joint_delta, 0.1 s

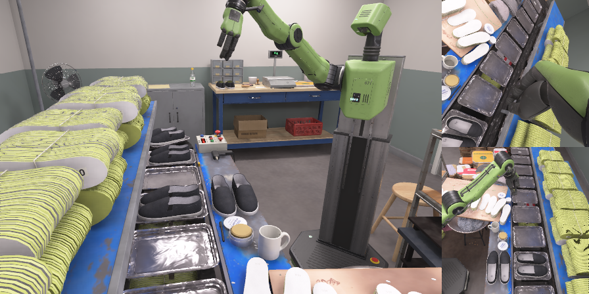R joints 116 15 12 -100 -59, 656 -345 1363, 0 -42 -91, 79 55 -26, 0, tips 15 42 123, 24 50 126, 5 49 125, -10 41 60. Torso joints 708. Camera 1469 213 1402, -77 -54 -35, -58 82 0

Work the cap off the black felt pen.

R499499512494500500t500503499i499498499m500500500r500500500 T472
